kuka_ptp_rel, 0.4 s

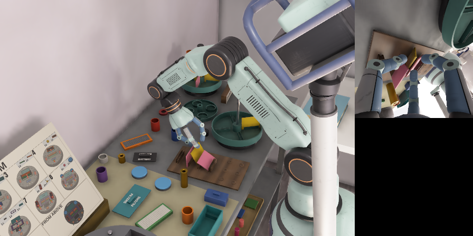R joints 20 37 87 -5 79 166, 370 -185 62, -54 5 -84, -84 7 54, 33, tips 0 -24 147, 21 13 146, -21 12 147. Torso joints 222. Base. Camera -8 947 1025, 30 -76 -58, -94 -35 -3

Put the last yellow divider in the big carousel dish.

PTP_REL {A1 -0.04, A2 0.50, A3 1.00, A4 -0.27, A5 -0.96, A6 0.32}
GRIP(17.3)
SET_thumb({thumb_x 0.0, thumb_y 5.9, thumb_z 0.0})
SET_index({index_x -4.4, index_y -2.0, index_z 0.0})
SET_middle({middle_x 5.4, middle_y -3.6, middle_z 0.1})
